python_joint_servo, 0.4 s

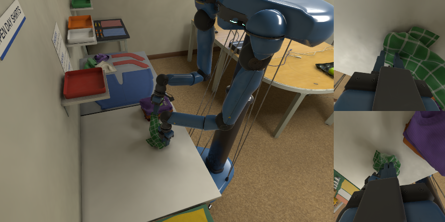R joints -11 -16 121 7 -90 50, 381 -127 157, 24 17 -96, -57 -77 -28, 2. L joints -35 -1 85 0 -84 61, 359 19 22, 0 0 -100, 43 -90 0, 27. Torso joints 796. Base. Camera 621 760 1023, -25 -69 -68, -95 31 3
right.servo_j([-0.200, -0.276, 2.119, 0.120, -1.568, 0.870])
right.gripper.move(0.002)
left.servo_j([-0.614, -0.019, 1.481, -0.001, -1.465, 1.065])
left.gripper.move(0.027)
torso.move(0.796)
base.move(0.000, 0.000, 0.000)

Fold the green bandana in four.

right.gripper.move(0.000)
left.servo_j([-0.614, -0.016, 1.463, -0.001, -1.451, 1.064])
